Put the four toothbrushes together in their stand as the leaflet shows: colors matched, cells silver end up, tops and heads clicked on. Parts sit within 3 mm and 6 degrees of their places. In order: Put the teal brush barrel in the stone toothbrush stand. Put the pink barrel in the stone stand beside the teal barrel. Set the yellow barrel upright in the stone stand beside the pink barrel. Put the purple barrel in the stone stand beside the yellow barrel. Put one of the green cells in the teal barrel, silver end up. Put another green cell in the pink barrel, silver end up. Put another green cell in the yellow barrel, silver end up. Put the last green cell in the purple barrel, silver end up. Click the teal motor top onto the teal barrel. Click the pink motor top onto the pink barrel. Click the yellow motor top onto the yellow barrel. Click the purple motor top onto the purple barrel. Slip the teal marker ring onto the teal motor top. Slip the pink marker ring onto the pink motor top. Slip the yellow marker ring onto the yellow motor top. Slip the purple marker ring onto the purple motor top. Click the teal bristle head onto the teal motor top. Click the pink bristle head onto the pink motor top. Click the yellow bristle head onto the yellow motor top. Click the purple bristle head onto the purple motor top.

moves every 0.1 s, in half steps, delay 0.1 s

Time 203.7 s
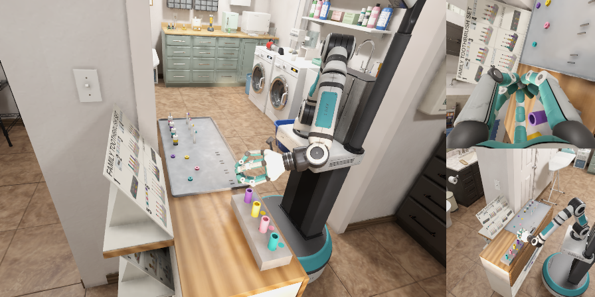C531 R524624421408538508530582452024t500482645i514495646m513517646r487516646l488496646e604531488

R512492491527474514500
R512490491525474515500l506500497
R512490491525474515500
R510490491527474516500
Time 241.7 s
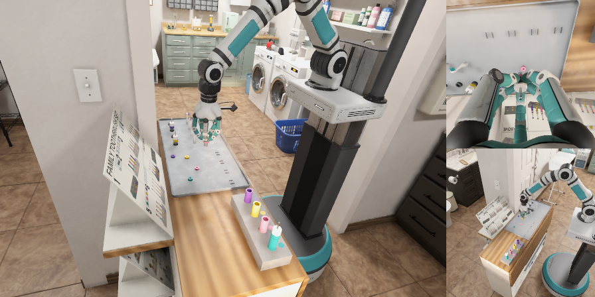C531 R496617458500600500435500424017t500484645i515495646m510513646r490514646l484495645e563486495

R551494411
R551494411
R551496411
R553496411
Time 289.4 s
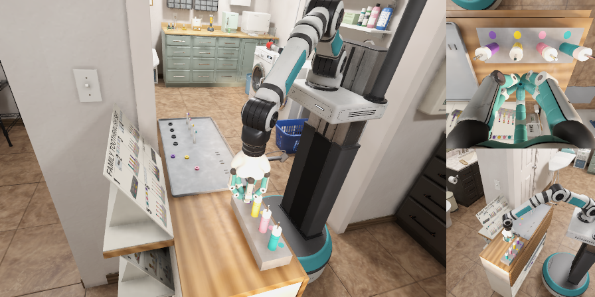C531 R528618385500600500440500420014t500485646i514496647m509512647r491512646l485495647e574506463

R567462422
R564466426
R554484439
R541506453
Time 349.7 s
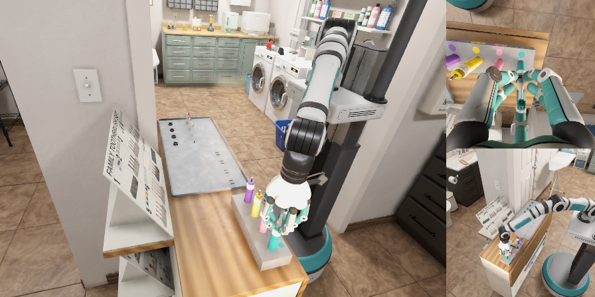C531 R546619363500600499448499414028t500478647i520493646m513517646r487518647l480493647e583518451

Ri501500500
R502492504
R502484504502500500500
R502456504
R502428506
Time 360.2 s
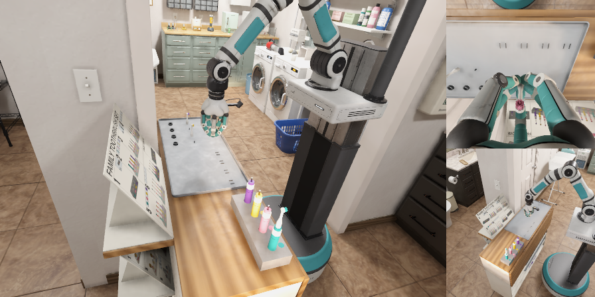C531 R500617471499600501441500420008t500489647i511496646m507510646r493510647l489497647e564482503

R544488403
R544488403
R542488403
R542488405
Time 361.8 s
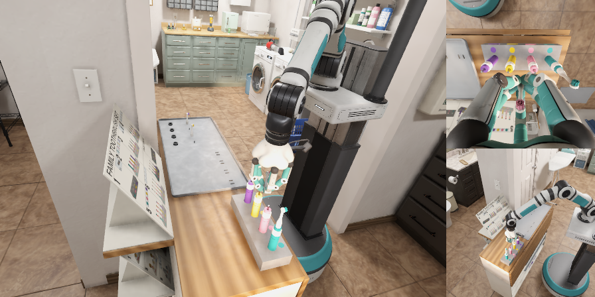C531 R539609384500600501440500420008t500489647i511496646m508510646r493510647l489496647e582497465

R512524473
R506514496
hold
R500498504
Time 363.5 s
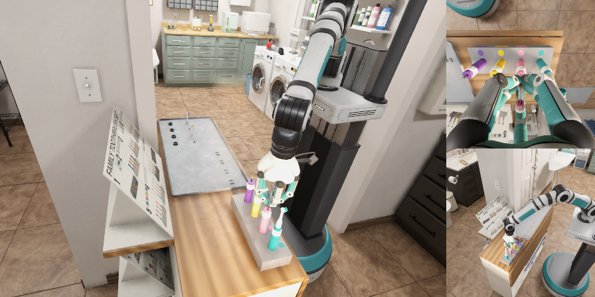C531 R542614379500600500440500420008t500489647i511496646m507510646r493510647l489497647e582503460

R500500502
R500502502500502500500
R502506500
R502508502
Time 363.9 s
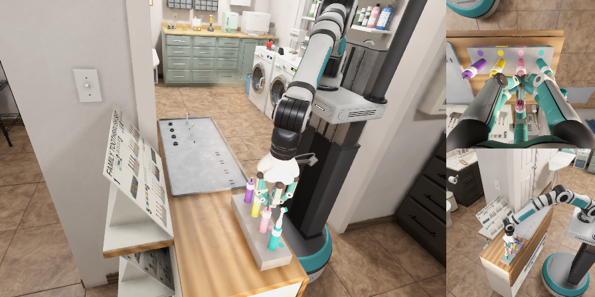C531 R542614378500600500439500421008t500489647i511496646m507510646r493510647l489497647e582504460

R502508502
R500508504
R500508504
R502510504
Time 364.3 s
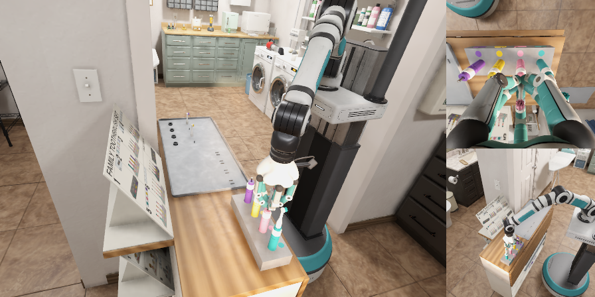C531 R541616378500600500439500421008t500489647i511496646m507510646r493510647l489497647e582505459

R502512504
R502516504
R502514504
R502516504i490505495l513503492
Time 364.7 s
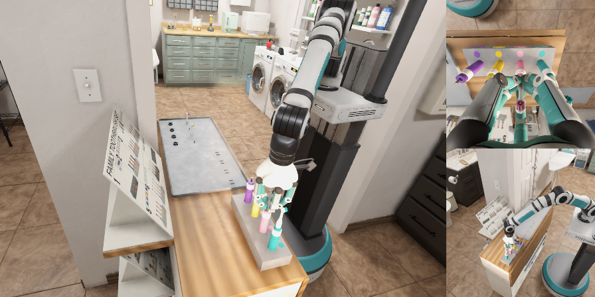C531 R541618378500600500439499421008t500489647i511496646m507510646r493510647l489497646e581506459

R502520504
R502522504
R502520504
R502524506
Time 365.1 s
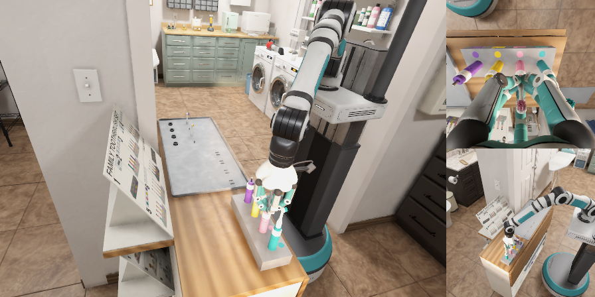C531 R541620378499600499439499421008t500489647i511496647m507510646r493510647l489497646e581507458

R502526506i487504492m493491494r508488492l512504493
R500498502500500500500
R502498504
hold
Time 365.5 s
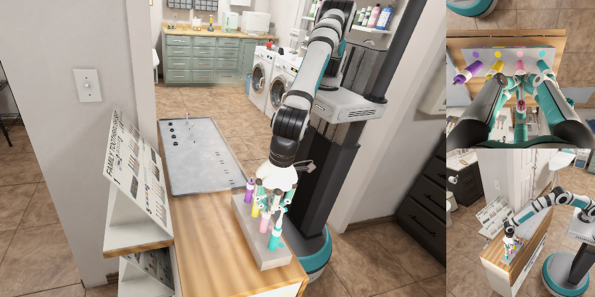C531 R541619378499600499439499421008t500489646i511496647m507510646r493510647l489497646e581507458

hold
hold
hold
R500498502
hold
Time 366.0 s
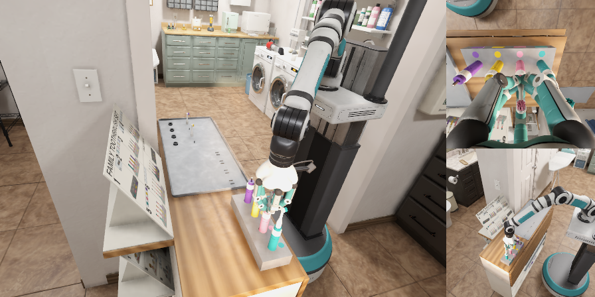C531 R542619378499600499439499421008t500489646i511496647m507510646r493510647l489497646e581506458

R502498504
hold
hold
hold
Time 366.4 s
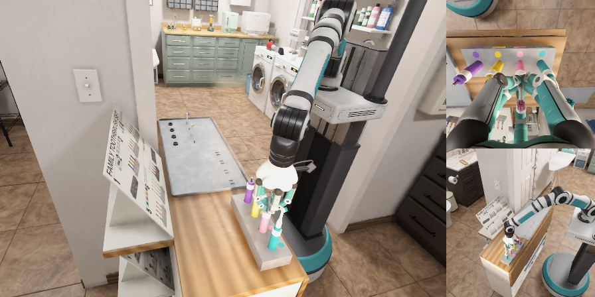C531 R542619378499600499439499421008t500489647i511496647m507510646r493510647l489497646e581506458

Rt500507497i491504495m494493495r506491494l510502495
Rt500502499i497501498m498498498r502497498l503501498
Rt500499500i501500500m500501500r500501500l499500500
hold
Rt500499500m500501500r499500500
Ri501500500m501501500r499500500l499500500
Rt500497499i503499499m502502499r498502499l497499499
Rt500493499i507498499m504505500r496505499l493497499
Rt500490500i509497500m506507500r495507499l491496500
Rm504506501l493497501
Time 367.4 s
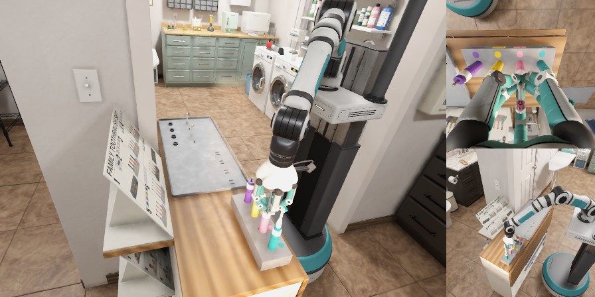C531 R542619378499600499439499421019t500483646i516494646m511514646r490514646l483495646e581506458

Ri504499501m502503501
Rt500499500r499501500
hold
R500494504
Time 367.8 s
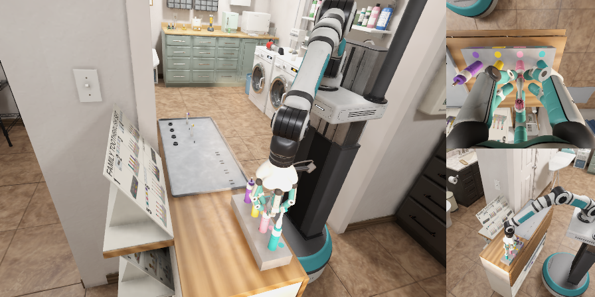C531 R542619378499600499439499421030t500477647i522493647m514519647r486519646l478493647e581506458

R502486506502500498500
R502462504
R502434502
R502410504
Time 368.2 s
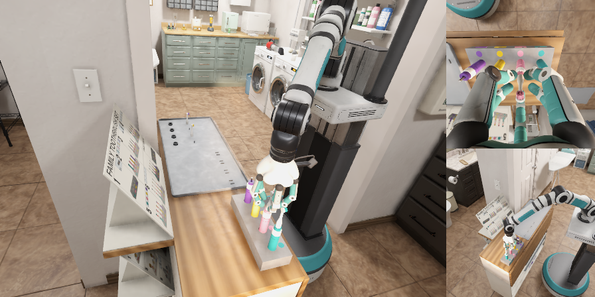C531 R542614378500600500439500421030t500477647i522493647m514519647r486519646l478493647e582505459

R499404510
R486430539
R472466570
R463494588
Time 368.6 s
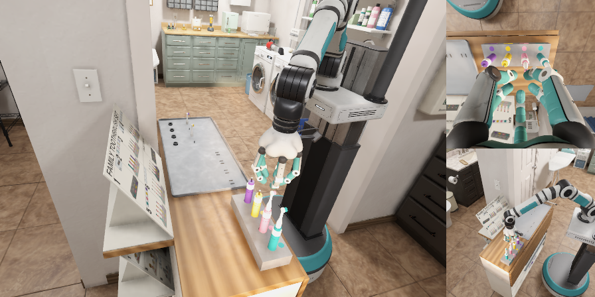C531 R539597384500600500439500421030t500477647i522493647m514519647r486519646l478493647e583495466

R460510595500502500500
R460516597
R460516597
R460516599
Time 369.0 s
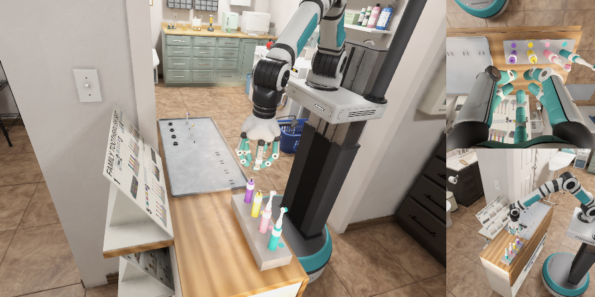C531 R530600404500600500439500421030t500477647i522493647m514519647r486519646l478493647e581487476

R460516599
R460516597500502502500
R460516597
R460516597502502500500
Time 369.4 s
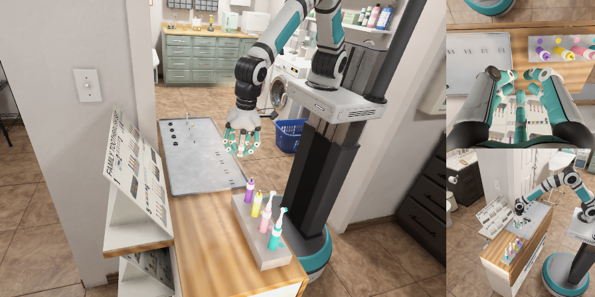C531 R520604425500600499438499422030t500477647i522493647m514519647r486519646l478493647e577482485

R460516597
R460516597500502500500
R460516599
R460516597
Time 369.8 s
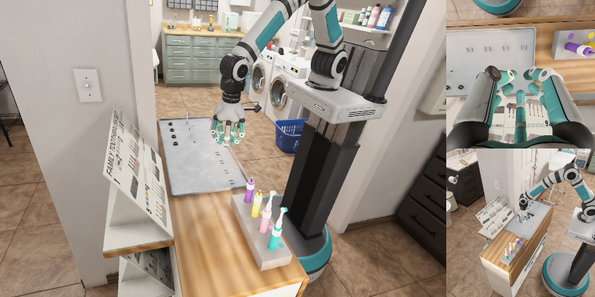C531 R510608446500600499437500422030t500477647i522493647m514519647r486519646l478493647e573480493

R460516597502502502500
R460516597
R460516597500502500500
R460518597500502500500
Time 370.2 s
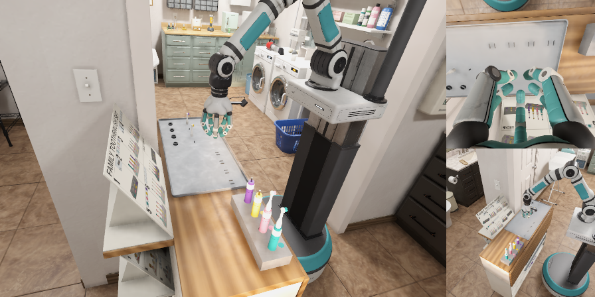C531 R500612466500600500436500423030t500477647i522493647m514519647r486519646l478493647e568480501

R460518599
R460516597
R460516597500502500500
R460516597
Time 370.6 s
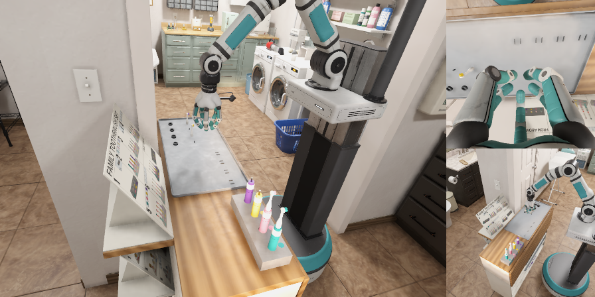C531 R491616487500600499436500424030t500477647i522493647m514519647r486519646l478493647e561482509

R460516597502502502500
R460516597
R460516597
R460516597
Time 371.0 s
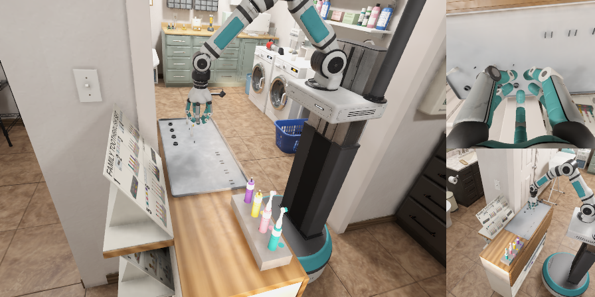C531 R481620508500600500435500424030t500477647i522493647m514519647r486519646l478493647e555486518

R463520592500502500500
R472530570
R481540545
R491532521
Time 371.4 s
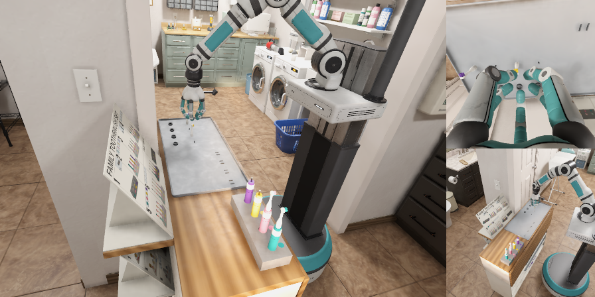C531 R473626526501600499434500425030t500477647i522493647m514519647r486519646l478493647e548493526

R500516506
R504504500
hold
hold
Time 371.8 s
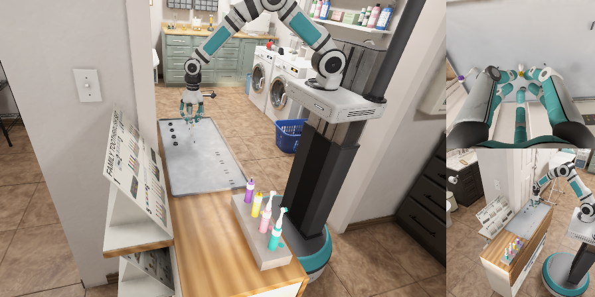C531 R472630527500600500434500425030t500477647i522493647m514519647r486519646l478493647e545496528

hold
hold
R502500498
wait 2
R502498500
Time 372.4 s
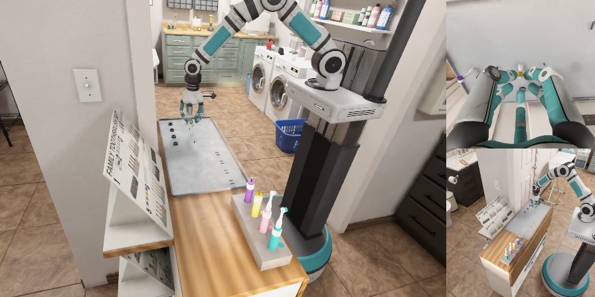C531 R472630527500600500434500425030t500477647i522493647m514519647r486519646l478493647e545496527

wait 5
R502504500
R502512500
R502536500
R502560502
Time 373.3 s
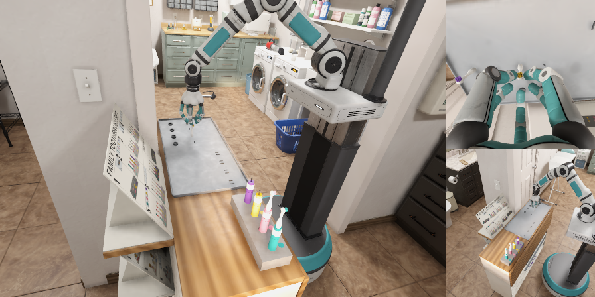C531 R472632527500600500434500425030t500477647i522493647m514519647r486519646l478493647e545497527

R502574502
R502570502
R502546500
R502518500
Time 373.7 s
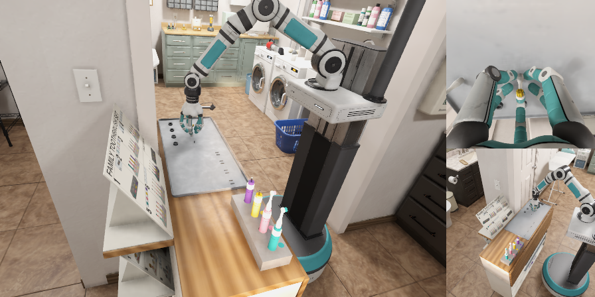C531 R472647527501600500434500425030t500477647i522493647m514519647r486519646l478493647e538506527

R502504500
hold
hold
Rt500502500i498501500m499498500r501499500l502500500
Rt500505500i495502500m497496500r503496500l505501500
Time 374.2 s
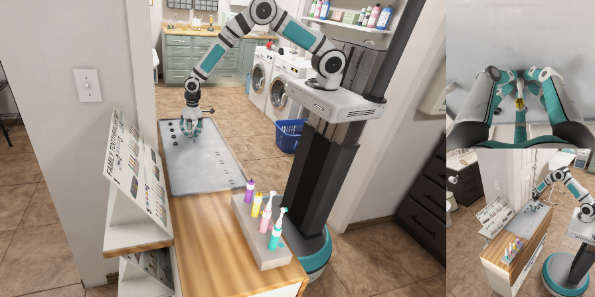C531 R472649527500600500434500425030t500477647i522493647m514519647r486519646l478493647e537508527

Rt500505500i494502500m497495500
Rt500505500i494502500m496495500r503496500l505502500
Rt500505500i494502500m496495500r503496500l505502500
Rt500505500i494502500m496495500r503496500l505502500
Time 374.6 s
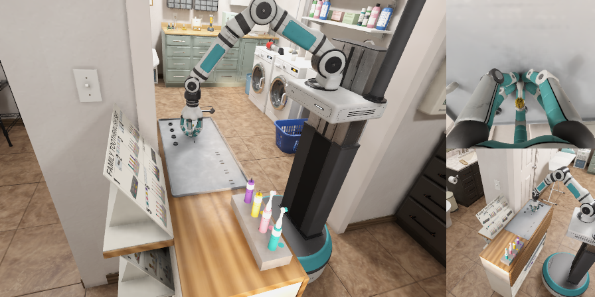C531 R472649527500600500434500425019t500483647i516495647m510514647r489515647l483494647e537508527

Rt500505500i494502499m496495499r503496500l506502499
Rt500505500i493502499m496495499r503496500l506502499
Rt500501500i498501499r503496500l501500500
Rt500502498i496501497m498497498r502498498l503501498
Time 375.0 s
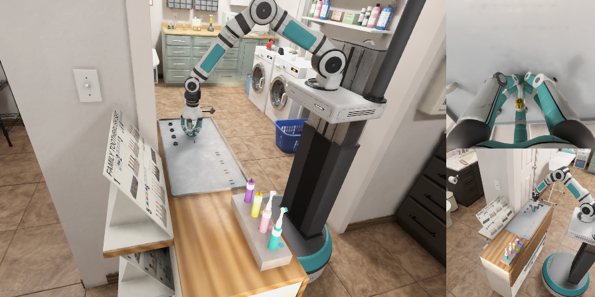C531 R472649527500600500434500425010t500487648i512496648m507510648r492511647l487496648e537508527

Rt500506496i491503494m495493495r504494495l508503495
Rt500510495i487504492m493490492r506491493l513504492
Rt500510495i486505492m492489492r507490493l514504492
R502492500
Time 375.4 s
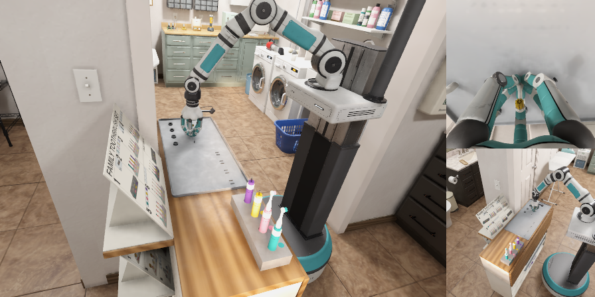C531 R472649527500600500434500425008t500488647i511496647m506509647r492510646l487496647e537508527

R502482500
R506460494i487504492
R511442481
R525444450
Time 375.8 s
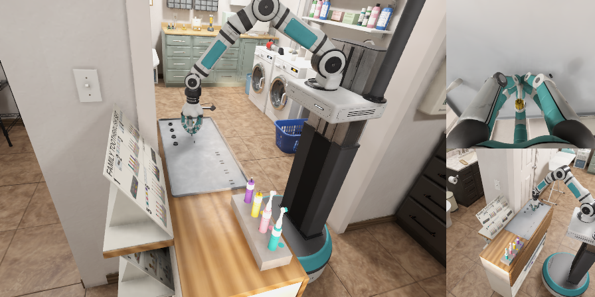C531 R473642525500600500434500425008t500488647i511497647m506509647r492510646l488496647e541502526

R539460420
R544470405
R544474405
R544476405
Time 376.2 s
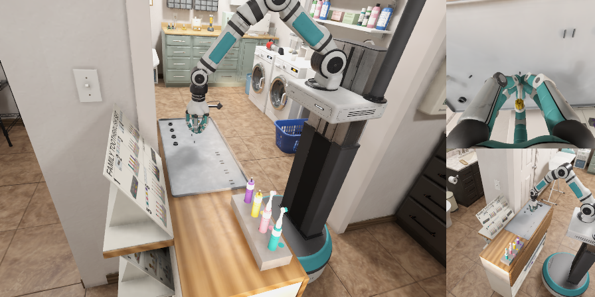C531 R481635508500600500434500425008t500488647i511497647m506509647r492510646l488496647e546496519

R544476405
R546476405
R547476407
R545476407
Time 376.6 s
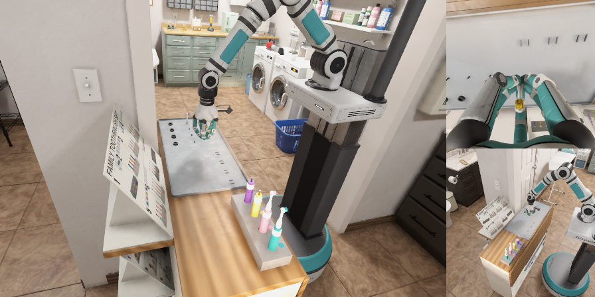C531 R493629484500600500434500425008t500488647i511497647m506509647r492510646l488496647e555489506

R545476407
R544474405i487503493m493489493
R545476407
R545476407
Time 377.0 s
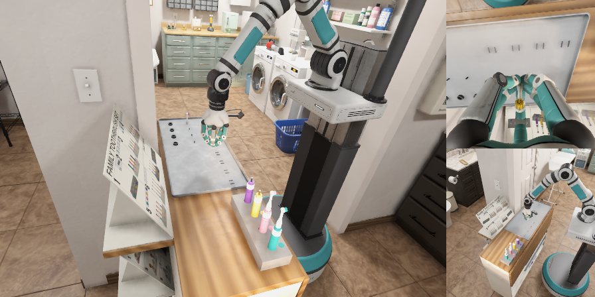C531 R502625466500600500434500425008t500488647i511497647m506509647r492510646l488496647e561486499

R545474407
R545474407500502500500
R545476407
R545476407
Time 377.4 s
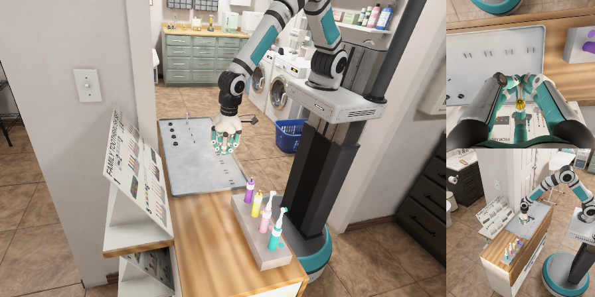C531 R512620445499600501433500426008t500488647i511496647m506509647r492510646l488496647e568485491

R545476407
R545476409
R545476409
R545474407
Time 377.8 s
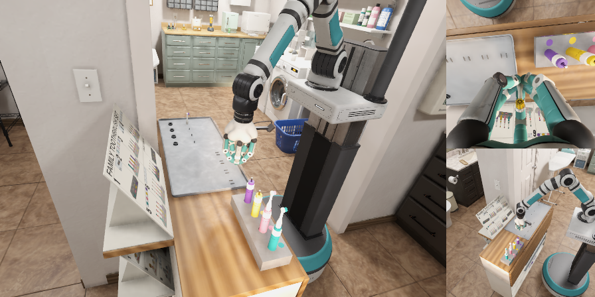C531 R522615424500600501433500426008t500488647i511496647m506509647r492510646l488496647e574486483

R545474407
R545476407
R545480411
R538498428498502500500
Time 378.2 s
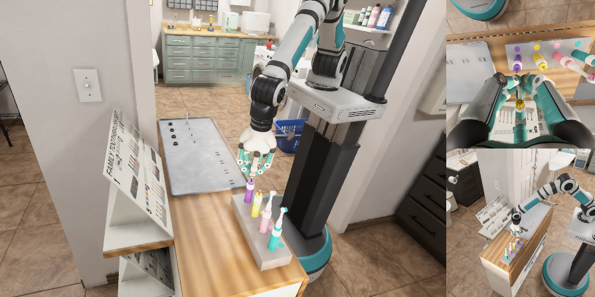C531 R532610403500600501433500426008t500488647i511496647m506509647r492510646l488496647e579489474

R527516446
R512520473
R504514494
hold
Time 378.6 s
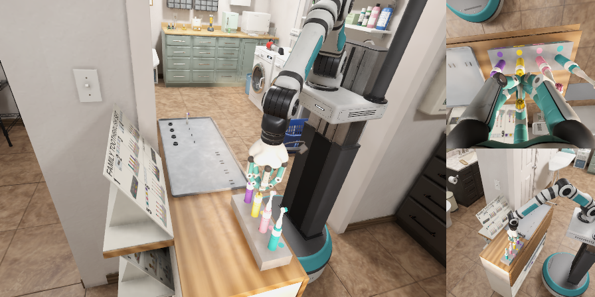C531 R537613392500600501432500426008t500488647i511496647m506509647r492510646l488496647e581495467

hold
R502498504
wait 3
R500498504
R500496506
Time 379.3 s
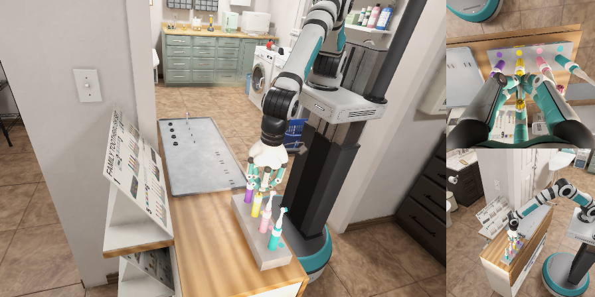C531 R537614393500600500433500426008t500488647i511496647m506509647r492510646l488496647e581495467

hold
hold
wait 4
R502500502500498500500
R502504502500494500500
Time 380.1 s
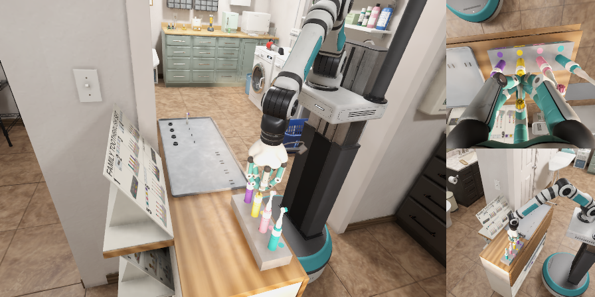C531 R537613393500600500433500426008t500488647i511496647m506509647r492510646l488496647e581495467

R502506502500494500500
R502508502m494488492
R502508502
R502508502
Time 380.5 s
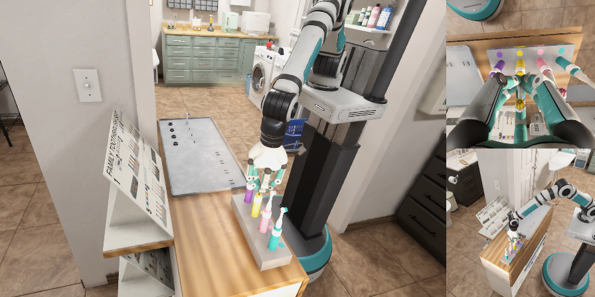C531 R537615393500600500435500424008t500488647i511496647m506509647r492510646l488496647e580496467

R502508502
R500510504
R500512504
R502514504
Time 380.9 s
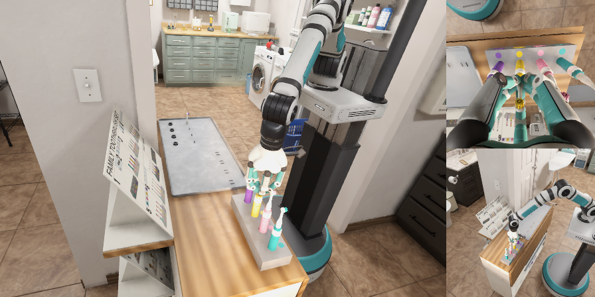C531 R537617393500600500435500424007t500488647i511496647m506509647r492510646l488496647e580497466

R502512504
R502516504
R502518504
R502522504t499509495i487504492m493490493r506491494l514503492
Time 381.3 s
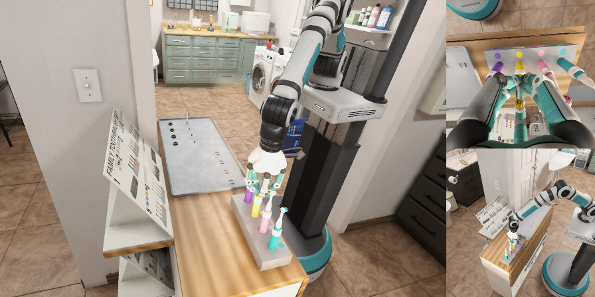C531 R537619392499600500435500424007t500488647i510496647m506508646r492510646l488496647e580498465

R502518504
R502522506i487505492m492490493r507491494l513504493
R502524506
R500498504
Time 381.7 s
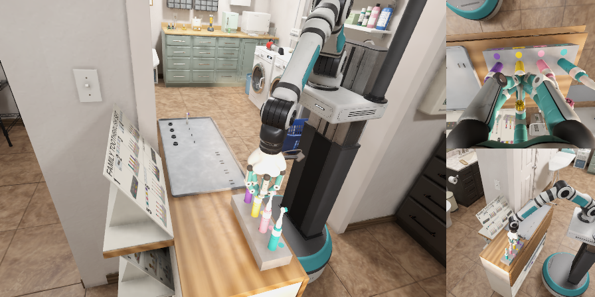C531 R537620392499600500435499424007t500488646i510496647m506509646r492510646l488496646e579499465

hold
hold
hold
hold
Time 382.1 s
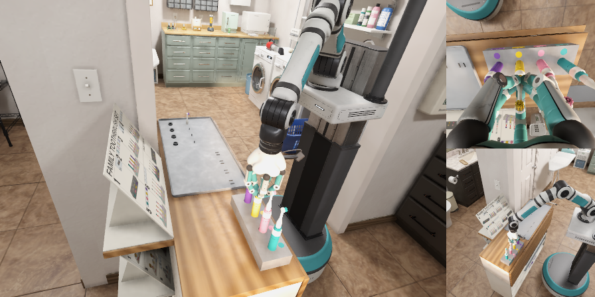C531 R537619392500600500435500424007t500488646i510497647m506509647r492511646l487496647e579498465

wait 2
R500498502
hold
R502498504
R502498504
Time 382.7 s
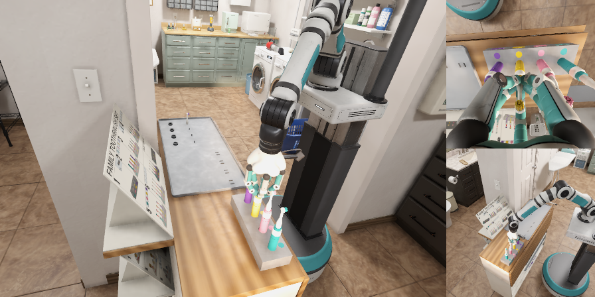C531 R537619392500600500435500424008t500488646i510497647m506509647r492511646l487496647e579498465

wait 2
Rt500507496i490503494m494491494r506492495l511503494
Rt500503499i496501498m498497498r502497498l504501498
Rt500499500i501500500m500501500r500501500l499500500
hold
Rm500501500r500501500l499500500
Rt500499500i501500500m501500500r500501500
Rt500497500i502499500m502502500r498502500l498499500
Rt500493499i508497499m505506499r496505499l494498499
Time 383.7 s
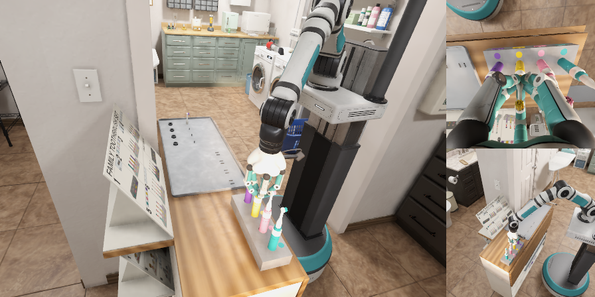C531 R537619392500600500435500424012t500486647i512496647m507511647r491512647l485496647e579498465

Rt500491499i510496499m507508499r494507499l492497499
Rt500493500i508497500m505507500r496506500l494497500
Rr498503501
Rl499499500
